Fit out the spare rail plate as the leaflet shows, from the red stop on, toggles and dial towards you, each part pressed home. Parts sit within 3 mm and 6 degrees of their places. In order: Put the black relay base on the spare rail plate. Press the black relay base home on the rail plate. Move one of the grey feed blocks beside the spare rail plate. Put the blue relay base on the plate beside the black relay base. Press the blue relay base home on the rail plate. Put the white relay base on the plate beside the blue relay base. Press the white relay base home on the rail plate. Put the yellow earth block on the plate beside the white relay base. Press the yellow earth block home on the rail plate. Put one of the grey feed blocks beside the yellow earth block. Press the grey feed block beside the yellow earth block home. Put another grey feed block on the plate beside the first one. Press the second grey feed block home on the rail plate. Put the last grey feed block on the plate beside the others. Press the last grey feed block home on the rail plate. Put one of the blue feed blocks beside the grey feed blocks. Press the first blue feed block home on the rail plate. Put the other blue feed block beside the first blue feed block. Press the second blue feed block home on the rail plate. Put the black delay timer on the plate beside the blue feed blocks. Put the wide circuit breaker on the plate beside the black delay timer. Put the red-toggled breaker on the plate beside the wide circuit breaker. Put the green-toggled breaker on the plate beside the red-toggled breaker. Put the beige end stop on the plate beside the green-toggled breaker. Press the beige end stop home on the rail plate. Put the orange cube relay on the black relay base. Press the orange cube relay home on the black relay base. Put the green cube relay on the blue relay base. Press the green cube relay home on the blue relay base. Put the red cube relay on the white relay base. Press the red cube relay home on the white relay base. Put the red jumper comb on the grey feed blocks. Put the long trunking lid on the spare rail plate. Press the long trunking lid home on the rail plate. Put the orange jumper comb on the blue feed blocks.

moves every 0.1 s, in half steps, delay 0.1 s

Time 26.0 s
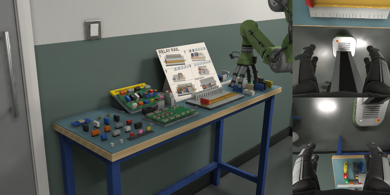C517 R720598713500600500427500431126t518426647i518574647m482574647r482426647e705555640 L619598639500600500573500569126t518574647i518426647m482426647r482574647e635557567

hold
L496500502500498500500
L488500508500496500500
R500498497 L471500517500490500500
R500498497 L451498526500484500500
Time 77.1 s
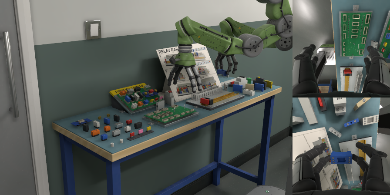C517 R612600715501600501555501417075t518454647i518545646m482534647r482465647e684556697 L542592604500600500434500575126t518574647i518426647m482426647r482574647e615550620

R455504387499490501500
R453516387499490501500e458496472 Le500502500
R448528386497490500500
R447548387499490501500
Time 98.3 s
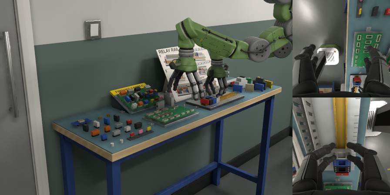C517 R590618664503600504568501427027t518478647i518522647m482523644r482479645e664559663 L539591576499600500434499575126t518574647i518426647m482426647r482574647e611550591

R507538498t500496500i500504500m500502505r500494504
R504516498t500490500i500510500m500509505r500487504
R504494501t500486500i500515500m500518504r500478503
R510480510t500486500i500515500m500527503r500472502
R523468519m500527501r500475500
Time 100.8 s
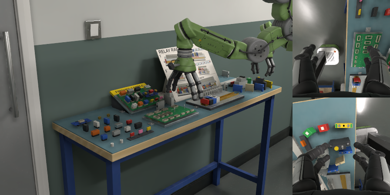C517 R674608736494600495561500421064t518460647i518540647m482541647r482459647e701557667 L538592576500600500434500575126t518574647i518426647m482426647r482574647e611550591

R566536535
R543526521500500500500
R522514509
hold
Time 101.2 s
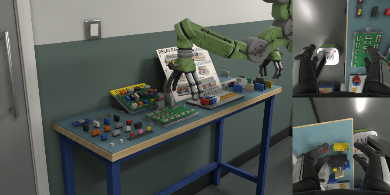C517 R688614744493600494560499420064t518460647i518540647m482541647r482459647e701558671 L538591576500600500434500575126t518574647i518426647m482426647r482574647e611550591

R503500500
R501500499
hold
hold
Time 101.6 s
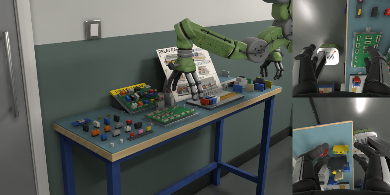C517 R689615744493600494560500420064t518460647i518540647m482541647r482459647e701558672 L538592576500600500434500575126t518574647i518426647m482426647r482574647e611550591

R501500499
R499500499
hold
R501500499
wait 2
R501510501
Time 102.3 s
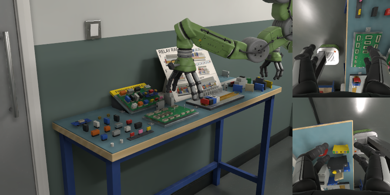C517 R689615744493600494560500420064t518460647i518540647m482541647r482459647e701558672 L538592576500600500434500575126t518574647i518426647m482426647r482574647e611550591

R500522500501500501500
R500530500
R501530499
R503522500
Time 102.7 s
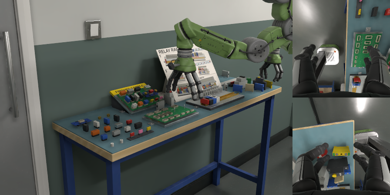C517 R688619744493600495560500420064t518460647i518540647m482541647r482459647e701560671 L538592576500600500434500575126t518574647i518426647m482426647r482574647e611550591

R503514500
R501508499
hold
hold
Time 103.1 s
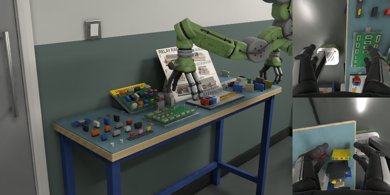C517 R688623745493600495560500420064t518460647i518540647m482541647r482459647e701561671 L538592576500600500434500575126t518574647i518426647m482426647r482574647e611550591

hold
Rm500490500r500509500
hold
Rr500508500
hold
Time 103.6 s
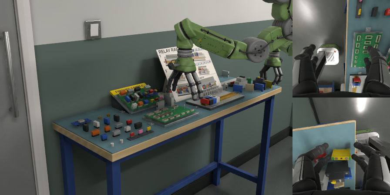C517 R688623744493600495560500420064t518460647i518540647m482534647r482465647e701561671 L538592576500600500434500575126t518574647i518426647m482426647r482574647e611550591

Rm500495500r500506500
Rm500493499r500508499
Rm500491499r500511499
Rm500489498r500512498
Rm500487497r500513497
Rm500486497
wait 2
R503488500
R503472500
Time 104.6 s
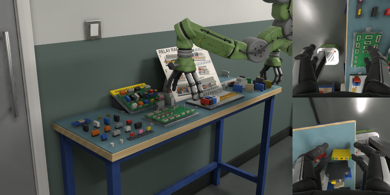C517 R688623744493600495560500420064t518460647i518540647m482533647r482468647e701561671 L538592576500600500434500575126t518574647i518426647m482426647r482574647e611550591

R501448499
R500428497
R490420490500498500500
R475426482
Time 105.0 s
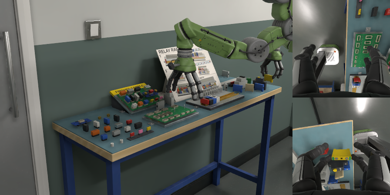C517 R688611744493600496560501420064t518460647i518540647m482533647r482468647e701558671 L538592576500600500434500575126t518574647i518426647m482426647r482574647e611550591

R454446470
R434466460499498499500
R416484446
R406496439499496501500
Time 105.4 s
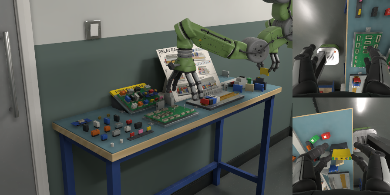C517 R677601738494600495561500421064t518460647i518540647m482533647r482468647e701554668 L538592576500600500434500575126t518574647i518426647m482426647r482574647e611550591

R403502434
R403500434500496503500
R405500432
R405500432499496501500
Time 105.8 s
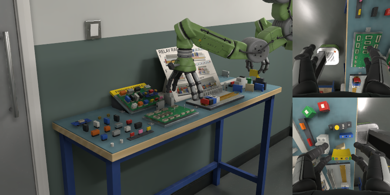C517 R657601724494600496563501423064t518460647i518540647m482533647r482468647e702556664 L538592576500600500434500575126t518574647i518426647m482426647r482574647e611550591

R407500429
R409500428499496501500
R410500426
R410500424497498503500
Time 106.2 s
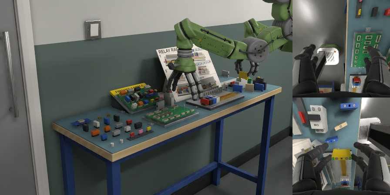C517 R638601710495600496565500424064t518460647i518540647m482533647r482468647e700558665 L538592576500600500434500575126t518574647i518426647m482426647r482574647e611550591

R411500422497498503500
R413500421500496503500
R417504419500496503500
R418510418
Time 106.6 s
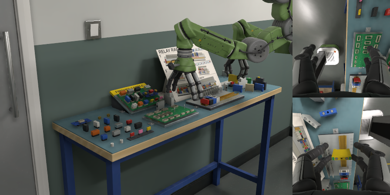C517 R619601694494600496567501425064t518460647i518540647m482533647r482468647e693560668 L538592576500600500434500575126t518574647i518426647m482426647r482574647e611550591

R418524418497498503500
R418540418499496501500
R427552426
R440552435
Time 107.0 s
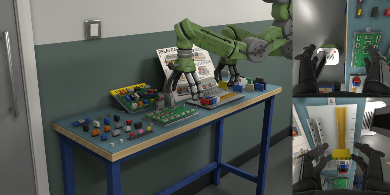C517 R603608677495600496568500427064t518460647i518540647m482533647r482468647e682562667 L538592576500600500434500575126t518574647i518426647m482426647r482574647e611550591

R458540455497498503500
R474526473
R490512488
hold
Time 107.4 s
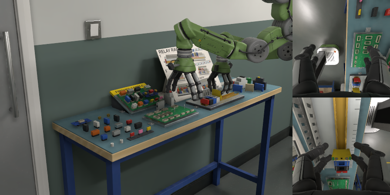C517 R594615668495600495569500428064t518460647i518540647m482533647r482468647e675563666 L538592576500600500434500575126t518574647i518426647m482426647r482574647e611550591

hold
hold
hold
hold
R499504499
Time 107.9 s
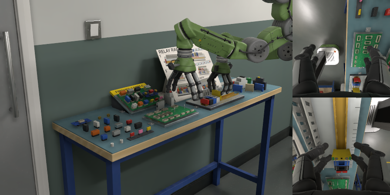C517 R594615668494600495569500428064t518460647i518540647m482533647r482468647e675563666 L538592576500600500434500575126t518574647i518426647m482426647r482574647e611550591

R496508496
R498508496
R501506499
R503506500501502501500
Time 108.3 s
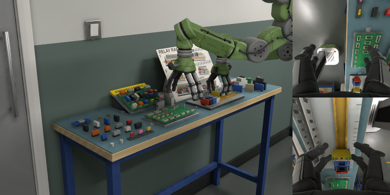C517 R593617668494600495569500428064t518460647i518540647m482533647r482468647e674563665 L538592576500600500434500575126t518574647i518426647m482426647r482574647e611550591

R503504500
R503504500500500500500
hold
R503502500
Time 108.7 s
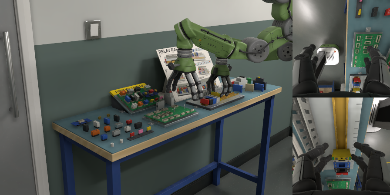C517 R593618668494600495569501427064t518460647i518540647m482533647r482468647e674563665 L538592576500600500434500575126t518574647i518426647m482426647r482574647e611550591

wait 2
Rm500508500r500491500
Rm500513500r500487500
Rm500514500r500486500
Rm500507500r500492500
